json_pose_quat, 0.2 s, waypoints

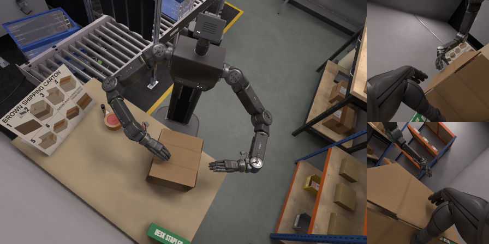R 537 -53 960, 11 39 -91, 23 88 41, 81, tips 12 -11 103, 17 89 104, 3 90 106, -10 90 102, -23 87 86. L 535 239 973, 19 -66 -73, -20 70 -69, 81, tips 13 11 103, 17 -88 105, 3 -90 105, -11 -90 102, -24 -88 86. Base. Camera 899 -40 1972, -50 5 -87, -21 96 18
{"right": {"position": [0.537, -0.053, 0.960], "rotation": [0.030, 0.128, 0.970, 0.207], "gripper": 0.081, "thumb": [0.012, -0.011, 0.103], "index": [0.017, 0.089, 0.104], "middle": [0.003, 0.090, 0.106], "ring": [-0.010, 0.090, 0.102], "little": [-0.023, 0.087, 0.086]}, "left": {"position": [0.535, 0.239, 0.973], "rotation": [0.051, -0.128, 0.921, -0.365], "gripper": 0.081, "thumb": [0.013, 0.011, 0.103], "index": [0.017, -0.088, 0.105], "middle": [0.003, -0.090, 0.105], "ring": [-0.011, -0.090, 0.102], "little": [-0.024, -0.088, 0.086]}, "base": [0.000, 0.000, 0.000]}

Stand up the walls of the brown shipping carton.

{"right": {"position": [0.537, -0.067, 0.962], "rotation": [0.033, 0.127, 0.968, 0.216], "thumb": [0.013, -0.009, 0.104], "index": [0.017, 0.089, 0.105], "little": [-0.024, 0.088, 0.086]}, "left": {"position": [0.535, 0.238, 0.972], "gripper": 0.080, "thumb": [0.013, 0.011, 0.104], "index": [0.017, -0.089, 0.104], "middle": [0.003, -0.089, 0.105]}}
